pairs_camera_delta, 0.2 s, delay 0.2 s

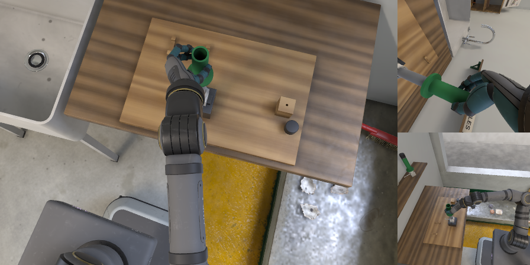R 1 -141 716, 57 -44 70, -72 -68 16, 27, tips 13 19 105, 21 58 105, 6 58 105. Base. Camera 961, 0 -23 -97

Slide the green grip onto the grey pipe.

position x=+1 y=+18 z=+73 rotation rx=-0.1 ry=+0.0 rz=+0.0 grip=-15 thumb thumb_x=+1 thumb_y=+14 thumb_z=-3 index index_x=-1 index_y=-8 index_z=-2 middle middle_x=+0 middle_y=-6 middle_z=-2 | base forward=+0 left=+0 turn_left=+0.0
